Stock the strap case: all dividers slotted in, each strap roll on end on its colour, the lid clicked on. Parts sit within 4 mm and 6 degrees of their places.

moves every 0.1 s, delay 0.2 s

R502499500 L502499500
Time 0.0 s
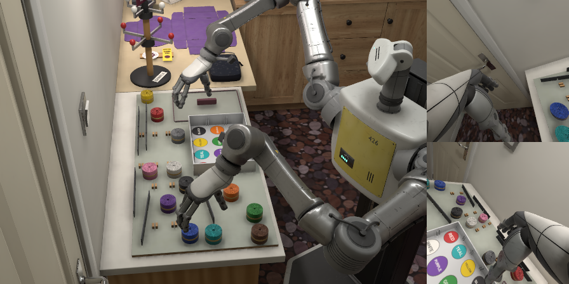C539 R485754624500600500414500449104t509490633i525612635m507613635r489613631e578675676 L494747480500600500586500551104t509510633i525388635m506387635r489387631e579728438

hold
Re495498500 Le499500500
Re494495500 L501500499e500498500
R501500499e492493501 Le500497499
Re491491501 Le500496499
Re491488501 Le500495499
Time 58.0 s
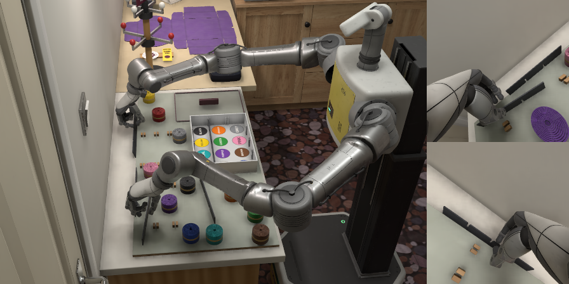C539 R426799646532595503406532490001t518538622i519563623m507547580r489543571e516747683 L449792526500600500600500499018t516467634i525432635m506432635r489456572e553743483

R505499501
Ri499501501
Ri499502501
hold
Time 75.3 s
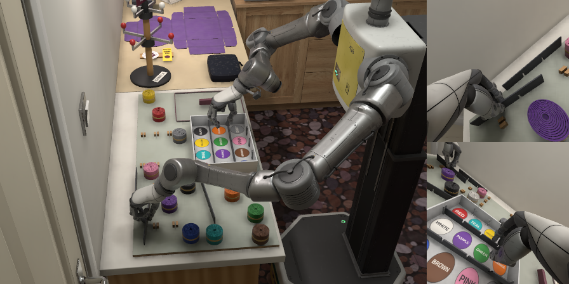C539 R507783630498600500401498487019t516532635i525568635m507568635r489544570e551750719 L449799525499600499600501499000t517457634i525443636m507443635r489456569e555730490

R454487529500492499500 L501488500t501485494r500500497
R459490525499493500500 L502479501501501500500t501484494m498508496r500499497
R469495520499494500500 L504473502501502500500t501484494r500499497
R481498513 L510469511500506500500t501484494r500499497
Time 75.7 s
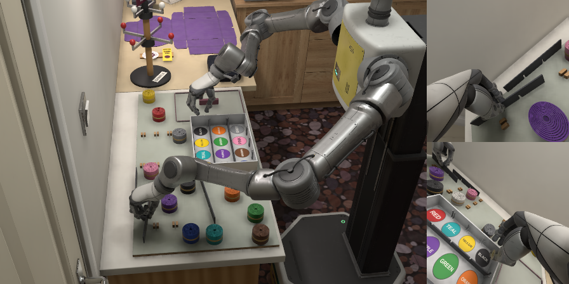C539 R488777642500600501403501475019t516533635i525569635m507568635r489544571e549734729 L449796525499600499600501499000t517458634i526444635m508443635r489456565e555729489

R492499506 L518468524500513501500t501484494r500499497
R499499501500500501500 L527474535501519501500t501484494
L532484540501523500500t501484494r500499498e505486490
L535493543501525500500t501484494e503489493
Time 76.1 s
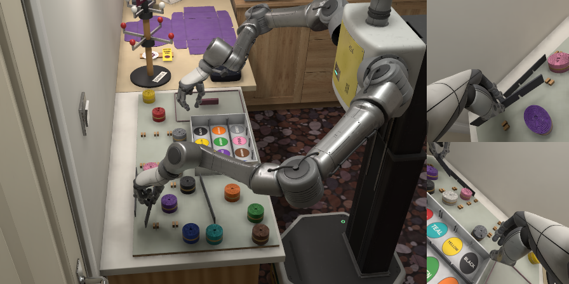C539 R481776647501600500404501471019t516533635i525569635m507568635r489544571e549729732 L454784532498600500599502486000t517458634i526444635m506444635r489454561e557723485

R501500500 L535497545501525501500t501484494e501493496
L535499545501525501500t501484494
L535499545501525500500t501484494
L535498546501526501500t501484494
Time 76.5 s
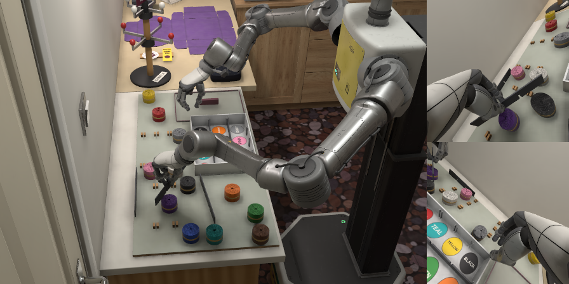C539 R481776646500600500404500471019t516533635i525569635m507568635r489544571e549729732 L468781549496600501589504454000t517458634i526444635m506444635r489454560e560718481

L535498546501526501500t501484494
L535498545501526501500t501484494
L535498545501525501500t501484494
L536499546500525501500t501484494
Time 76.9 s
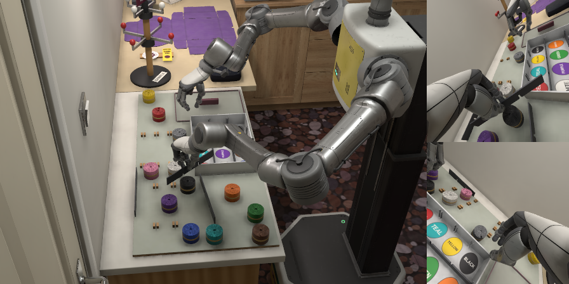C539 R481776646500600500404500471019t516533635i525569635m507568635r489544571e549729732 L481780568495600503567505426000t517458634i526444635m506444635r489454560e558717481

L536499546500525502500t501484494
L535499545501525502500t501484494
L534499543500525502500t501484494e479491522
R501499500 L530501538500522501500t501484494
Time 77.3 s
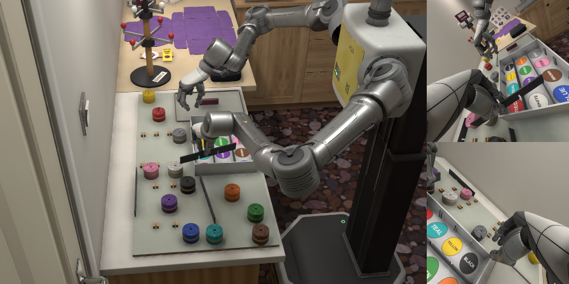C539 R481776647500600500404500471019t516533635i525569635m507568635r489544571e549729732 L495780586494600505537507407000t517458634i526444635m506444635r489454560e553715486

L523503530500517501500t500484494
L515504519500510500500t500484494
Lt500484494
L503500501501501500500t500484494
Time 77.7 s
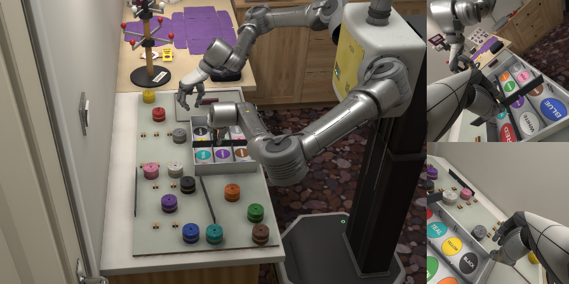C539 R481776647500600500404500471019t516533635i525569635m507568635r489544571e549729732 L506781601493600506509507401000t517458634i526444635m506444635r489454560e546713494

Lt500484494
Lt500484494
Lt500484494
Lt500484494
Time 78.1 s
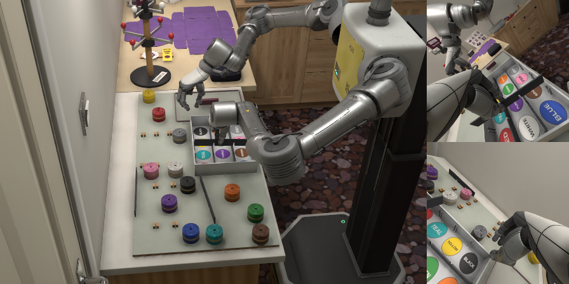C539 R481776647500600500404500471019t516533635i525569635m507568635r489544571e549729732 L507781602493600507508507401000t517458634i526444635m506444635r489454560e545713495

R500500499 L502500498t500484494
Lt500484494
Lt500484494
Lt500484494
L501499500t500484494
L501500500499500500500t500484494
L501502501497500500500t500484494
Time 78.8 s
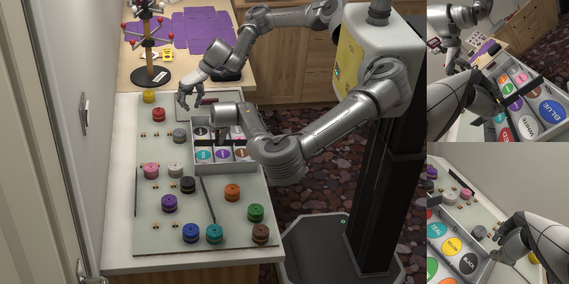C539 R481777647500600500404500471019t516533635i525569635m507568635r489544571e549729732 L507782601493600507508507401000t517458634i526444635m506444635r489454560e546713495

L501505502495499501500t500484494
L501506502t500484494
L502505501t500485494
L503503500t500485494
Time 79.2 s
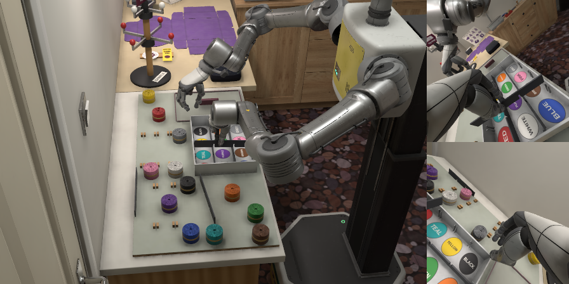C539 R481777647500600500404500471019t516533635i525569635m507568635r489544571e549729732 L507783602493600502508503400000t517458634i526444635m506444635r489454560e544714496

L505501499t499484494
L504501499500500499500t499484495m500507497
L502503500500500498500t499484495
L501506500500500496500t499484494
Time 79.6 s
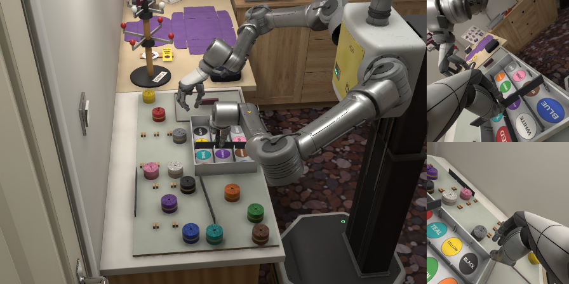C539 R481777646500600500404500471019t516533635i525569635m507568635r489544571e549729732 L508785602492600502509503400000t517458634i526444635m506444635r489454560e545715497

L500508500501500496500t499484494
L500511500501500497500t499484494m499507496
L500514499500500499500t499484494
L500516499t499484494
